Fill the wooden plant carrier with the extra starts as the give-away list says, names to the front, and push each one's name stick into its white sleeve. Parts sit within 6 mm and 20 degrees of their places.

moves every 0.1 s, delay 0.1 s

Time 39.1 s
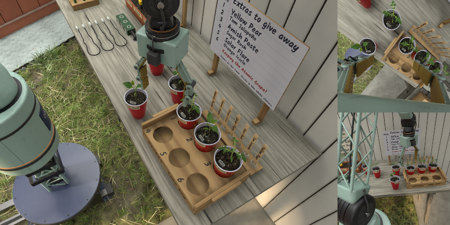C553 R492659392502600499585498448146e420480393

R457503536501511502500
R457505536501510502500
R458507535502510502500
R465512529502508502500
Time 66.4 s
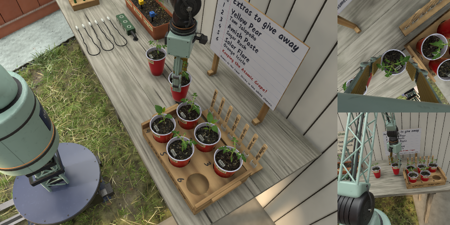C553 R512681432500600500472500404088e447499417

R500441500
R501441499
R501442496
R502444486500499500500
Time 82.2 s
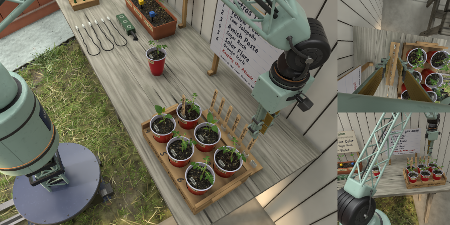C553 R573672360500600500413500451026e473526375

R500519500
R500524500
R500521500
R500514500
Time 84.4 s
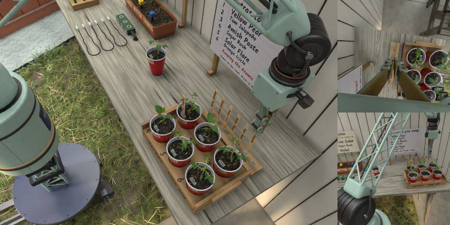C553 R572661360501600500413501451000e468520376

R482448502
R474451503500499501500
R467456504
R460462504500499502500
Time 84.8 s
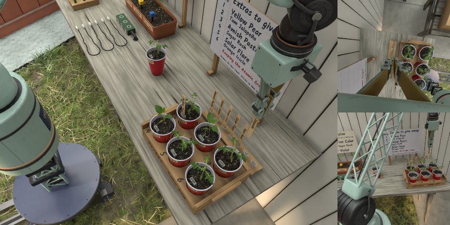C553 R562640362502600500413502450000e455505378

R456467504
R451474505
R449481506501499503500
R449496506
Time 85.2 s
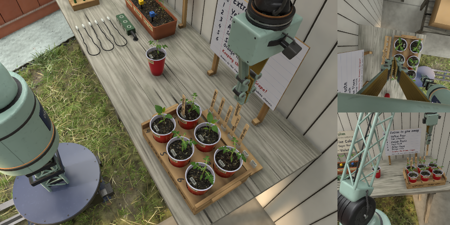C553 R543629364502600500414502449000e437491380

R454512505
R469534503500499503500
R486547501
R497550501
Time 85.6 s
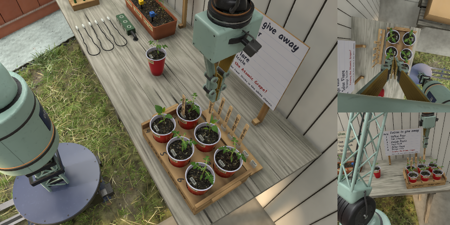C553 R529637365501600500414501448000e433488380

R499540501
R499524500
R500514500
R499505500
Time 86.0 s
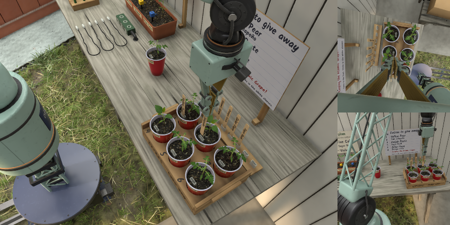C553 R529652365499600500414499448000e440493379

R500502500
hold
hold
R500505500
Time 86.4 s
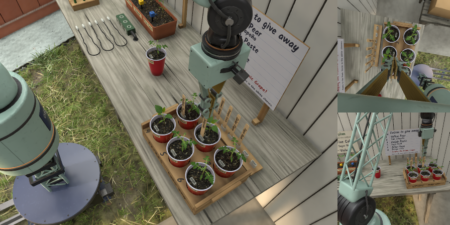C553 R529653365500600500414500448000e440493379

R500510501
R500518501
R500521500
R501523500500500499500
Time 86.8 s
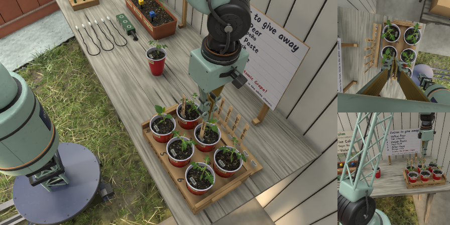C553 R529660365499600500414499448000e443495379

R500522500
R500515500
R499507500500500499520
hold
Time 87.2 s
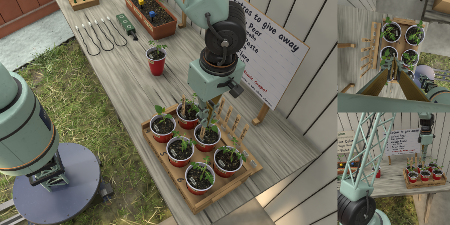C553 R529665365500600500414500448000e446498378

R500502500
hold
hold
hold
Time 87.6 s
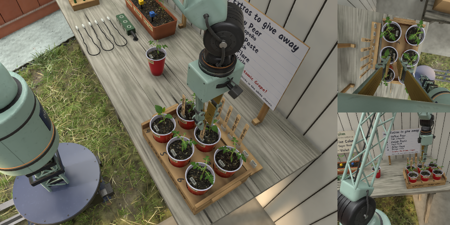C553 R529666365500600500414500448026e446498378

hold
hold
R500493500
R500485501
R502472505
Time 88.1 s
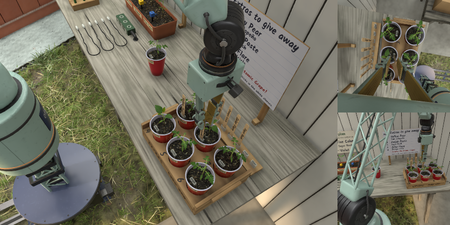C553 R529663365500600500414500448026e445497378

R504464511
R508468524
R513481537
R517502545500501501500
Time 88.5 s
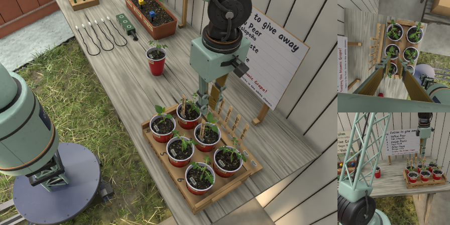C553 R533651376501600500414500449026e440492384

R517517546
R516527545501501500500
R515530544501501500500
R516530544501501499500
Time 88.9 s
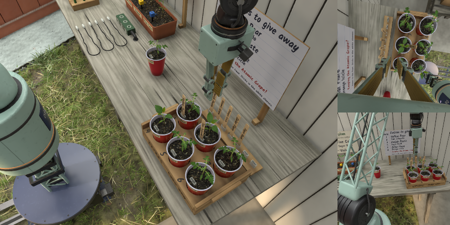C553 R539659392499600499413499450026e449499393

R516529542501501499500
R512525537501501499500
R510520529
R507514519
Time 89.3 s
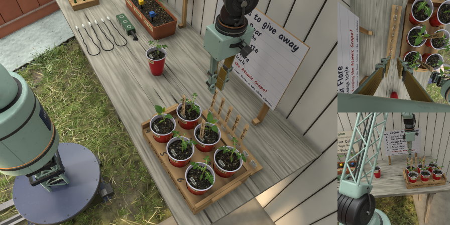C553 R545670409499600499413499451026e457507402

R504508511
R501503504
R500501502
hold
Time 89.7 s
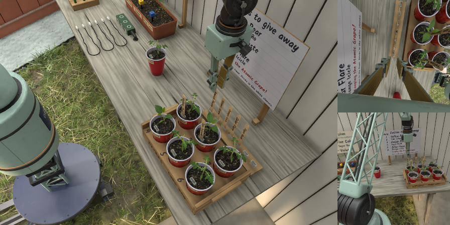C553 R545672410500600499413500451026e458508403

hold
R500505500
R500510500
R500519500
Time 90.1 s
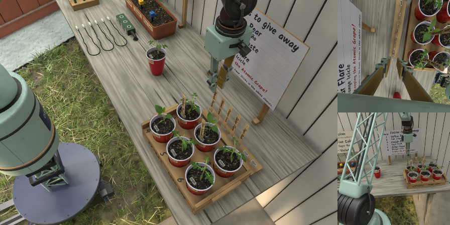C553 R545674410500600500413500451026e459509403

R500523500
R500522500
R500514500
R500506500
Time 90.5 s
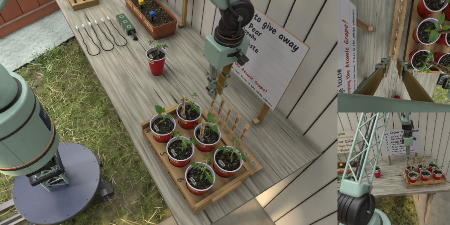C553 R545682410500600500413500451026e463513404

hold
hold
R500500500500500500474
hold
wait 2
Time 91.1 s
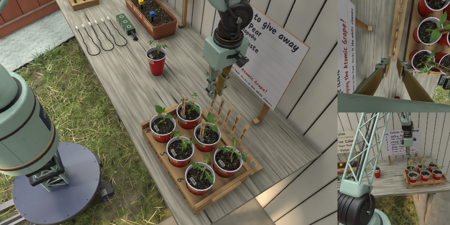C553 R545682410500600500413500451021e463513404

hold
hold
hold
hold
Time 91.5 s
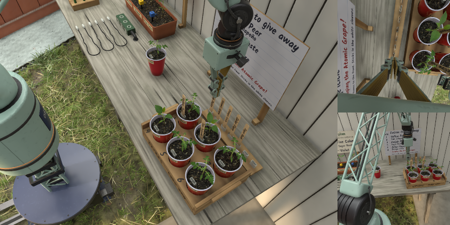C553 R545682410500600500413500451000e463513404

R500493500
R500484500
R500469500
R500458500
R500448500
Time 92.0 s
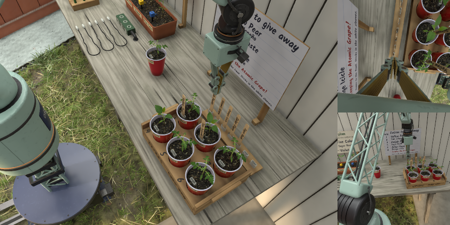C553 R545671410501600500413501451000e458507403

R500445498
R500446492
R500447484
R500453472500499501500
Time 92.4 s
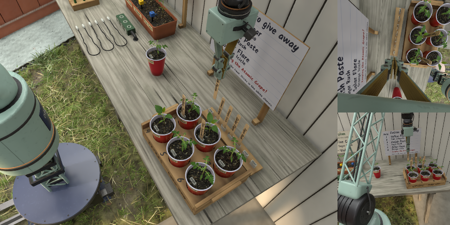C553 R545651409501600500413501451000e447498401

R499460462
R499470453
R499479447
R500485444499499501500
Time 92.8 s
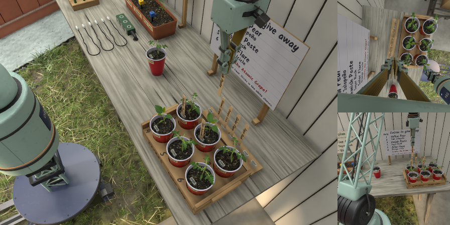C553 R545635390501600501413501450000e441493392

R500487443499499501500
R499489443
R499489443
R499489444498499500500
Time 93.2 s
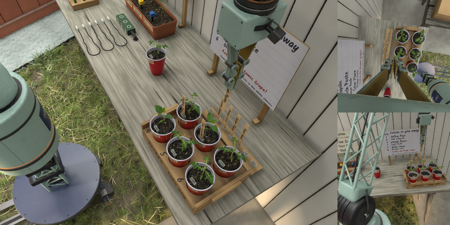C553 R545630369500600501414501449000e440493380

R499492444
R499502446
R499516451
R500535467499499500500
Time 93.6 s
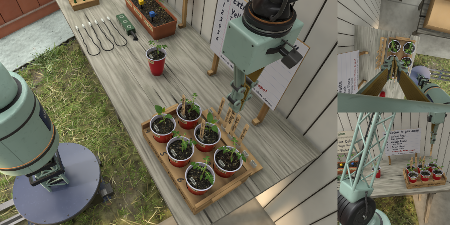C553 R544630345500600501414501449000e441495370

R500548484
R500550496
R499541500
R500527501
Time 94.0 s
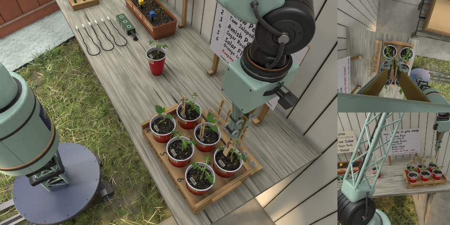C553 R544647340499600501415500448000e448501366

R500516501
R500507501
hold
hold
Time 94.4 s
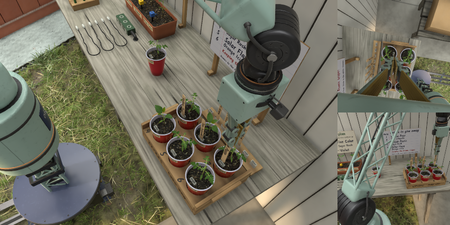C553 R544653340500600500415500448000e449503366

hold
R500504500
R500510500
R500518500
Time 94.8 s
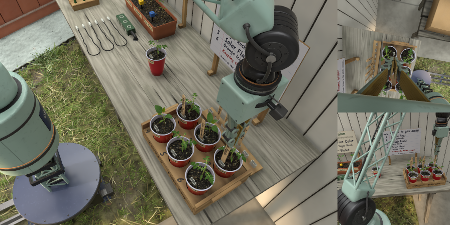C553 R544654340500600500415500448000e450503366

R500522500
R500523500
R500521500
R499514500
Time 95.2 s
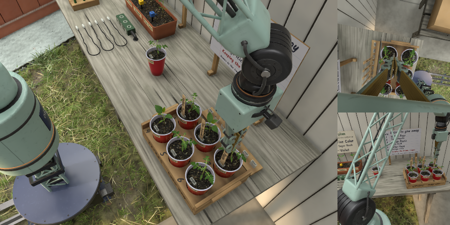C553 R544664340499600500415500448000e454507364

R500507500500500499520
hold
hold
hold
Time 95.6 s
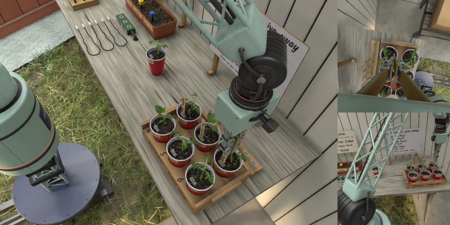C553 R544665340500600500415500448017e454508364

hold
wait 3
R500494500
R501485501
R503471505
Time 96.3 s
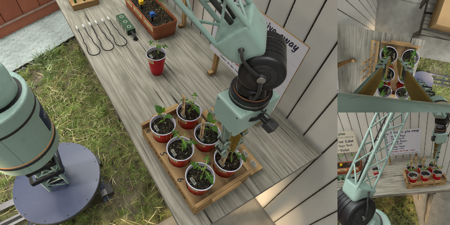C553 R544664340500600500415501448026e453506365

R508463510
R517472522
R526491532500501501500
R530513537499502501500
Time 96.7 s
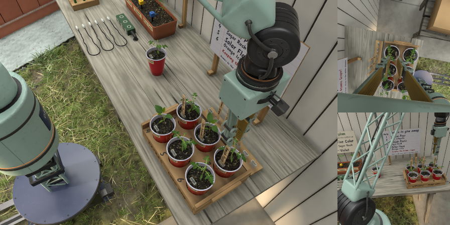C553 R550652348501600500414501448026e452504370

R529527537500502501500
R528534535500502500500
R527535533
R523530529501501498500
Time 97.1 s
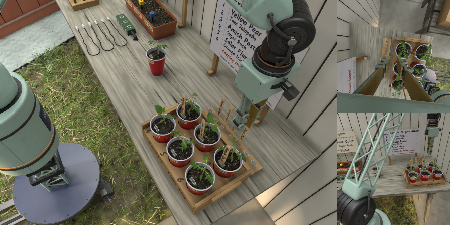C553 R561662361498600499413498451026e465515377

R518525523501501498500
R512517515
R507510510
hold
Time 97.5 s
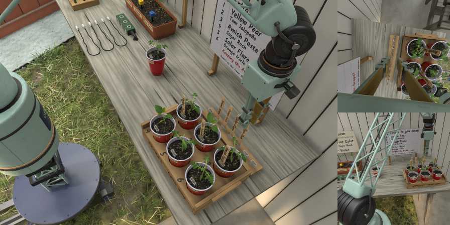C553 R567671370499600499413498451026e471522381

R501501501
hold
hold
R500504500
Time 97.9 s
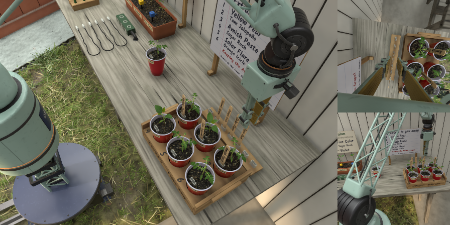C553 R568672370500600500413500451026e470521381

R500510500
R500519500
R500524500
R500522500
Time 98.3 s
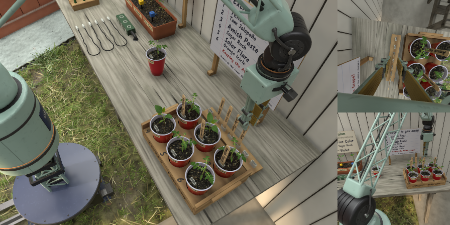C553 R568677370500600500413500451026e473524380

R500515500
R500506500
R500501500
hold
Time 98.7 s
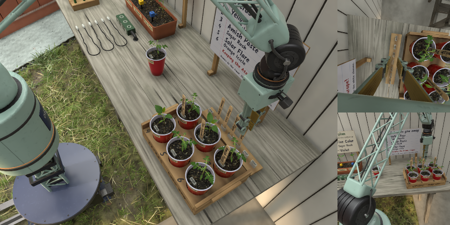C553 R568682370500600500413500451026e474526380

R500499500500500500474
R500500500
hold
hold
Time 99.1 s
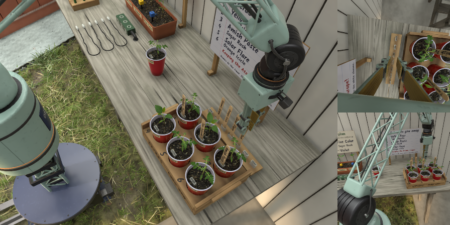C553 R568682370500600500413500451010e474526380

hold
hold
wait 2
R500493500
R500484500
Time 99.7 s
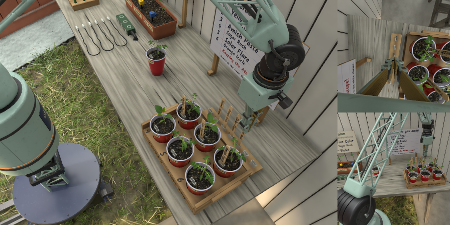C553 R568682370500600500413500451000e474526380

R500469500
R500458500
R498449500
R496445501
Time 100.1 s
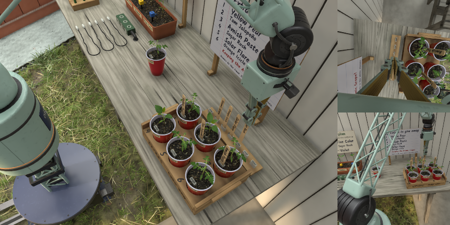C553 R567663370501600500413501451000e468518381

R492445501
R486445501500499501500
R478449501
R469452502
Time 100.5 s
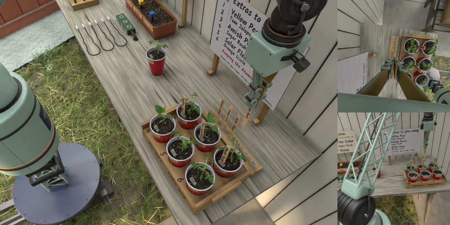C553 R561641371502600500413501451000e456506382

R461461502
R454468502
R449476503500499502500
R445483503
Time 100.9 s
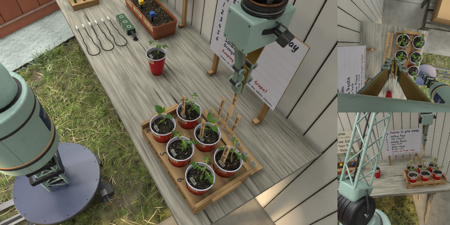C553 R544629372502600500413502450000e437491384

R443490503500499503500
R442494503
R442496503
R442497503
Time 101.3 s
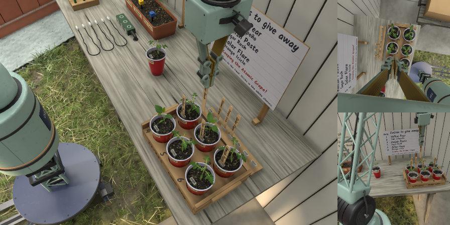C553 R521626373502600499414502449000e419480385

R442498503501499503500
R443501503
R446511503
R452524503
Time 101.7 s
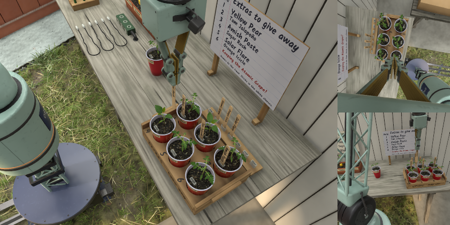C553 R498627374502600500414502449000e402472386

R469539502
R485549501500499502500
R497549500
R499541500
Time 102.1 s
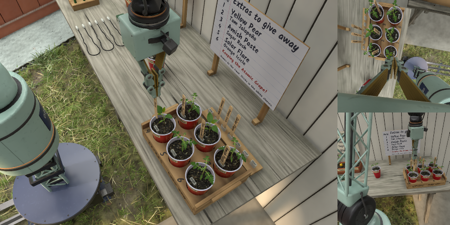C553 R489647375499600501415499448000e409475385

R499526500
R499515500
R499505500
hold
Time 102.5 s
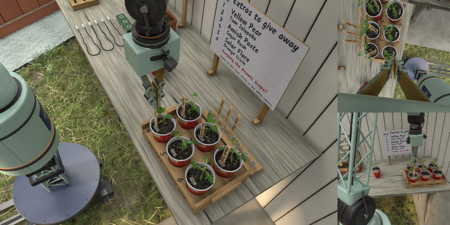C553 R489653375500600500415500448000e414477385

R500500500
hold
R500501500
R500505501
R500510501
